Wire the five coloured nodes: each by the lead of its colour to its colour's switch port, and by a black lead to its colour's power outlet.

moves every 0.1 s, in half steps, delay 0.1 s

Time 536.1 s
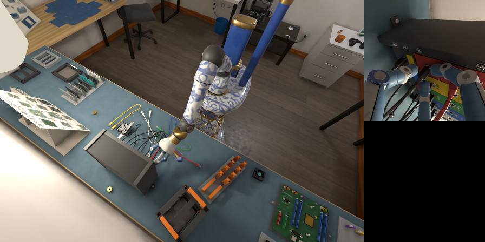C558 R477708318435554446434425505023t500480647i516509646m484509646e541615401

R499498497t500501500i499500500m501500500
R499500494t500505498i494497497m506497497
Rt500510496i488493494m512493494
R498500499t500515493i483490490m518489489
Rt500513493i485491490m517490489
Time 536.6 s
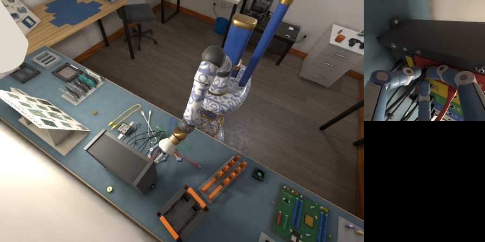C558 R477708317435554446434425505006t500487644i505503641m489507644e541615400

Rt500508496i496497498m510492494
Ri498498499
Rt500507497i498499500
hold
R500500500
R502500501
R503500502
R505498503
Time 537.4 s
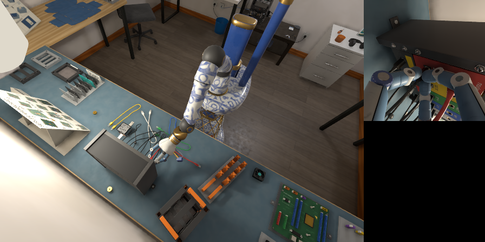C558 R477708317435554446434425505005t500487645i504503641m489508644e541615400

R504498505t500508496i496498498m511490493
R503498507t500510495i494496496m513488491
R503498507t500512493i492495494m515487489
R505498508i491495494m515486489
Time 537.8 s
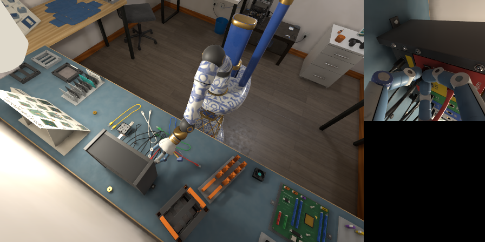C558 R477708317435554446434425505004t500487645i504502641m490508645e541614401

hold
hold
R507500507i492496495m515486488
hold
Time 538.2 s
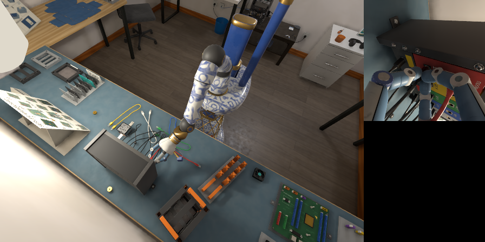C558 R477707318435554446434425505004t500487645i503502641m490508645e541614401

R506500509
R505498510
Rm514484488
R504500505t500510496m514491491
